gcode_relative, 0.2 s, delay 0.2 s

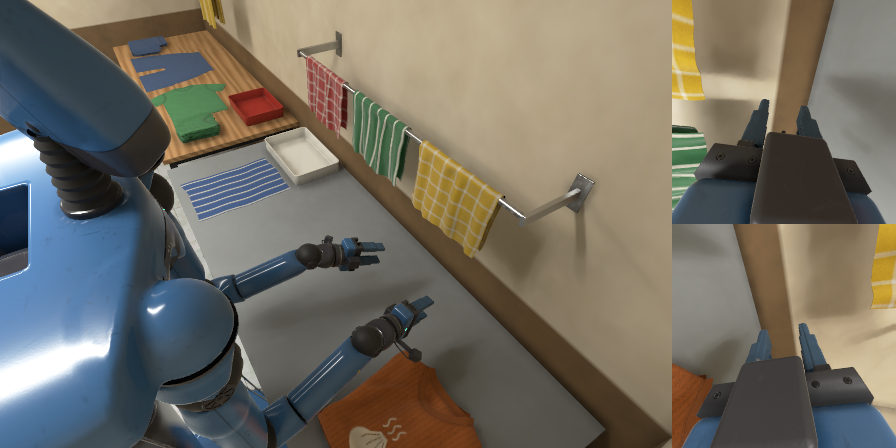R 622 -127 227, 95 16 -28, 28 2 96, 42. L 622 101 227, 94 -20 -28, -28 2 -96, 42. Base. Camera 124 -536 1133, 35 63 -70, 87 -49 -1

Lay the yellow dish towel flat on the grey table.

T1 G91 G1 X7.0 Y0.8 Z6.2 A0.7 B-4.8 C-0.1 S41.6
T2 G91 G1 X6.9 Y0.3 Z6.0 A-0.7 B-5.0 C0.3 S41.8
